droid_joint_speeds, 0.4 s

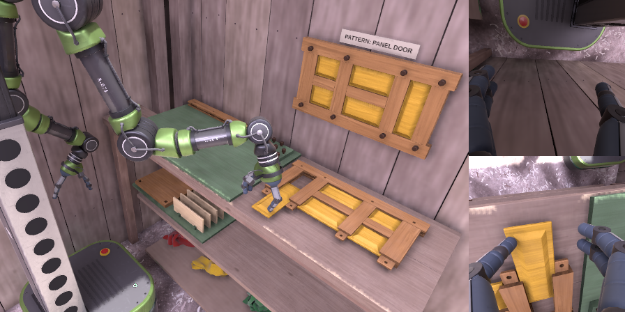R joints 46 12 91 -20 -83 -137, 400 -578 900, 0 19 -98, 1 98 19, 80, tips 0 -49 145, 12 48 146, -12 48 147. L joints 0 -20 68 0 -98 0, 109 220 619, -17 0 -98, -98 0 17, 126, tips 0 75 145, 12 -74 147, -12 -74 147. Torso joints 706. Base. Camera -261 -1048 1574, 63 56 -54, 69 -73 5

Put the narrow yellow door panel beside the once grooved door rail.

[0.07, -0.03, -0.07, 0.14, -0.02, -0.04, 0.37, 0.000, 0.000, 0.000, 0.000, 0.000, 0.000, 0.000, 0.000, 0.000, 0.00, 0.00, 0.00, 0.00, 0.00, 0.00, 0.00, 0.000, 0.000, 0.000, 0.000, 0.000, 0.000, 0.000, 0.000, 0.000, 0.000, 0.000, 0.000, 0.000]
